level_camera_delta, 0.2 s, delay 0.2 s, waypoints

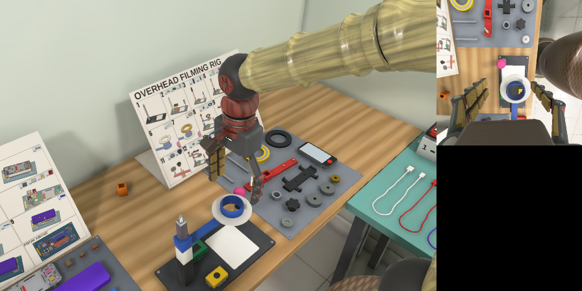R 39 601 581, -1 100 0, 71 1 -70, 102. Base. Camera 795, 0 64 77, 100 0 0

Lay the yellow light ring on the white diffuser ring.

R523512592500468499500 B499500500
